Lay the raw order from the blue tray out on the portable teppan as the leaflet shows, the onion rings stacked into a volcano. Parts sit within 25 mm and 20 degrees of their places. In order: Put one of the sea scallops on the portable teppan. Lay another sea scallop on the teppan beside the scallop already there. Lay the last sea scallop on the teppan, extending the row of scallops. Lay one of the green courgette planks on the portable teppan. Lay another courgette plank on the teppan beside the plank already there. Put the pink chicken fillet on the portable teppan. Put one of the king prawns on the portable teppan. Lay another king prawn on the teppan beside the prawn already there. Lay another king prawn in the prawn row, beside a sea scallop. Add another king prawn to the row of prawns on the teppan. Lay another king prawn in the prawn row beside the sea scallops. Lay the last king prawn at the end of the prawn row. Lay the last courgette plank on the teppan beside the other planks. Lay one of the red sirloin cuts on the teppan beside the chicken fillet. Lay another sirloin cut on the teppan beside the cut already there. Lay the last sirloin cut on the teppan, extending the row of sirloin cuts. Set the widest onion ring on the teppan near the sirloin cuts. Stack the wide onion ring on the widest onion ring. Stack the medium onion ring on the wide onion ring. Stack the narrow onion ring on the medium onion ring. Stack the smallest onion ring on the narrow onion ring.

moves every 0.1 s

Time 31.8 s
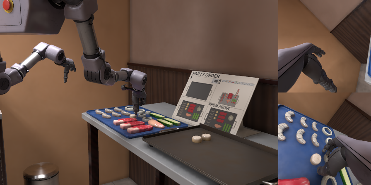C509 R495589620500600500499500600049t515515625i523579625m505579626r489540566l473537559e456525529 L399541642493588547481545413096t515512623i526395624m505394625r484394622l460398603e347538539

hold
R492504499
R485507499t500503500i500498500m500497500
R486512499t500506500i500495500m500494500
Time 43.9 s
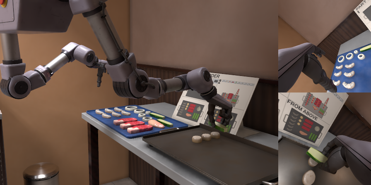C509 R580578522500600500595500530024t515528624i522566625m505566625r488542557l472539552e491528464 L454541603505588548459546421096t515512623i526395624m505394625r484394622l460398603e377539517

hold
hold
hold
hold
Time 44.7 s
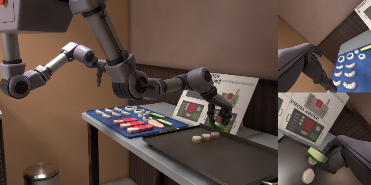C509 R579578519500600500593500536024t515528624i522566625m505566625r488542557l472539552e491529461 L454541603505588548459545421096t515512623i526395624m505394625r484394622l460398603e376538517

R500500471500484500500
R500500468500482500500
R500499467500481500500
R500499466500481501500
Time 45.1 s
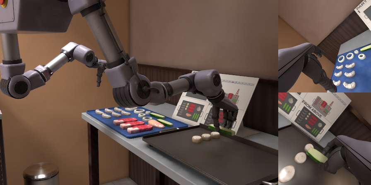C509 R579578505501600500581500559024t515528624i522566625m505566625r488542557l472539552e494531444 L454541603506588547459545421096t515512623i526395624m505394625r484394622l460398603e376538518

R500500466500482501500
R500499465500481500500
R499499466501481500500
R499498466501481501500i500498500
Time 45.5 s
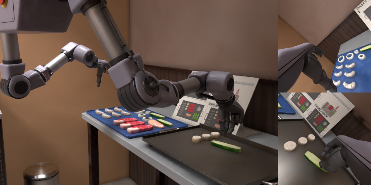C509 R579577491501600500562500579014t516534623i522563624m505563624r488542557l472539552e499528424 L454541603506588547459545421096t515512623i526395624m505394625r484394622l460398603e376538518

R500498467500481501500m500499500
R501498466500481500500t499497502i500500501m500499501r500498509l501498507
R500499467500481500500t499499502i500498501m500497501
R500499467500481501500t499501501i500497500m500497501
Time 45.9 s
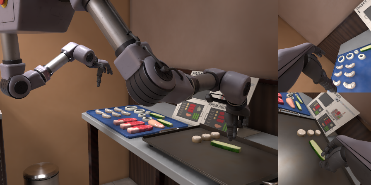C509 R579577477501600500537500593014t515533624i522562625m505562625r489540564l473537558e505518407 L454541603506588547459545421096t515512623i526395624m505394625r484394622l460398603e376538518

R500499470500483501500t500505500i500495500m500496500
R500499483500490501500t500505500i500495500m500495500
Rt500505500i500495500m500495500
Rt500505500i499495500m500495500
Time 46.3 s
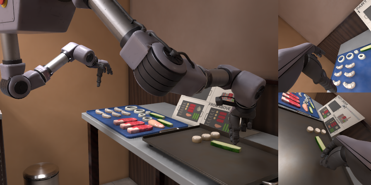C509 R578576469500600500521500598003t515538625i521556625m505556625r489540566l473537559e509512401 L454541603506588547459545421096t515512623i526395624m505394625r484394622l460398603e376538517

Rt500505500i500495500m500495500
Rt500503499i500498499m500498499
R500500503500502500500t500501499i500500499m500501499
R502499509500505500500t500492500i501508500m500509500
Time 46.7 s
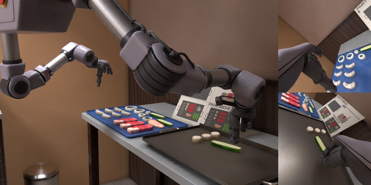C509 R578576469500600500522500597000t515541624i521553625m505553625r489540566l473537559e509512401 L454541603505588548459545421096t515512623i526395624m505394625r484394622l460398603e377538517

R503499515500509500500t500483501i502517501m500517501
R504500520500513500500t500480500i502518500m500518500
R504500524500515500500i501513500m500512500
R505501526500517500500m500506500
